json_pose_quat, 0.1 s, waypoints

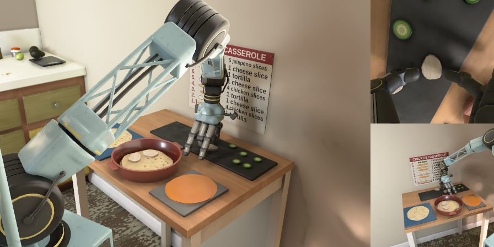R 826 -39 884, -3 0 -100, -100 1 3, 47, tips 0 -36 158, 30 125 157, 0 34 160, -30 124 157. Base. Camera -273 -534 1496, 80 44 -40, 49 -87 2
{"arm": {"position": [0.826, -0.039, 0.884], "rotation": [0.010, 0.705, -0.709, -0.011], "gripper": 0.047, "thumb": [0.000, -0.036, 0.158], "index": [0.030, 0.125, 0.157], "middle": [0.000, 0.034, 0.160], "ring": [-0.030, 0.124, 0.157]}, "base": [0.000, 0.000, 0.000]}

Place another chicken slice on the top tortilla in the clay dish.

{"arm": {"position": [0.826, -0.038, 0.879], "thumb": [0.000, -0.036, 0.157], "ring": [-0.030, 0.125, 0.157]}, "base": [-0.001, 0.000, 0.000]}
